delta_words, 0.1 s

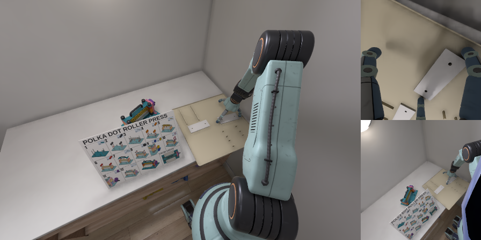R 296 712 571, -6 98 18, 30 19 -93, 142, tips 0 -92 141, 80 46 141, -79 45 142. Base. Head -26 54. Camera 732, 0 81 58, 100 0 0

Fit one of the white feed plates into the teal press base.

R right 0 tipaway 0t500500500i487493508m510495507 B500500500
